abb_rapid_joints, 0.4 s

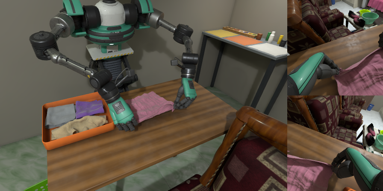R joints 88 37 -88 69 86 -51 42, 656 -130 51, -22 39 -89, 97 0 -24, 0, tips 15 43 122, 21 56 125, 4 56 124, -12 53 122, -28 54 109. L joints 78 34 -73 73 72 -58 47, 640 95 47, -23 -40 -89, -97 0 25, 0, tips 15 -43 125, 21 -51 126, 4 -50 127, -13 -47 122, -28 -48 109. Torso joints 198. Base. Camera 1140 -333 541, -73 38 -56, 46 89 1
T_ROB_R: MoveAbsJ [88.2,36.6,-88.3,69.2,85.6,-50.5,42.2], vmax, fine, tool0;
T_ROB_R: g_MoveTo 0.0;
T_ROB_R: Set_thumb [15.5,43.3,122.1];
T_ROB_R: Set_index [20.5,55.6,124.7];
T_ROB_R: Set_middle [3.9,56.1,124.2];
T_ROB_R: Set_ring [-12.5,52.6,121.6];
T_ROB_R: Set_little [-27.6,54.3,109.4];
T_ROB_L: MoveAbsJ [77.8,33.9,-72.8,73.4,71.8,-58.0,47.2], vmax, fine, tool0;
T_ROB_L: g_MoveTo 0.0;
T_ROB_L: Set_thumb [14.7,-43.5,125.5];
T_ROB_L: Set_index [21.1,-51.0,125.8];
T_ROB_L: Set_middle [4.1,-50.3,126.6];
T_ROB_L: Set_ring [-12.8,-47.2,121.7];
T_ROB_L: Set_little [-28.0,-48.4,109.1];
Set_torso [197.5];
Set_base [0.0,0.0,0.0];

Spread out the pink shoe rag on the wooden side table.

T_ROB_R: MoveAbsJ [87.9,29.8,-89.8,59.9,82.3,-49.9,39.0], vmax, fine, tool0;
T_ROB_R: Set_thumb [16.1,48.2,120.0];
T_ROB_R: Set_index [20.8,50.8,123.1];
T_ROB_R: Set_middle [3.9,55.8,124.1];
T_ROB_R: Set_ring [-12.5,53.1,121.6];
T_ROB_R: Set_little [-27.7,54.9,109.1];
T_ROB_L: MoveAbsJ [79.1,27.7,-74.9,64.4,68.0,-57.3,43.7], vmax, fine, tool0;
T_ROB_L: Set_thumb [16.6,-58.4,120.7];
T_ROB_L: Set_index [19.9,-40.6,121.7];
T_ROB_L: Set_middle [4.6,-45.2,124.0];
T_ROB_L: Set_ring [-12.8,-47.7,121.7];
T_ROB_L: Set_little [-27.9,-49.0,109.3];
